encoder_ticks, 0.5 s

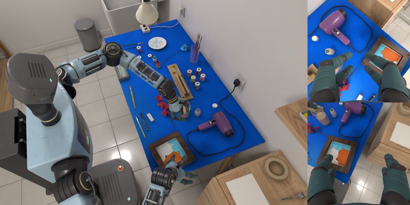R joints 23 73 -41 129 52 -56 119, 465 -234 208, 51 24 -82, 41 -91 -1, 112, tips 19 -66 131, 19 66 131, -19 66 131, -19 -66 131. L joints 88 24 -107 79 87 -44 99, 593 28 189, 32 -34 -88, -74 -67 0, 27, tips 18 21 131, 19 -22 131, -19 -21 131, -19 21 131. Torso joints 760. Base. Camera 286 -478 1185, 16 54 -83, 94 -34 -5
2311,2881,1584,3511,2635,1414,3404,112,19,-66,131,19,66,131,-19,66,131,-19,-66,131,3046,2325,826,2944,3035,1549,3176,27,18,21,131,19,-22,131,-19,-21,131,-19,21,131,760,0,0,2048

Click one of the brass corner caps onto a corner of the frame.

2310,2882,1584,3512,2635,1415,3404,112,19,-66,131,19,66,131,-19,66,131,-19,-66,131,3046,2325,826,2944,3035,1549,3177,27,18,22,131,19,-22,131,-19,-22,131,-19,22,131,760,42,114,2050
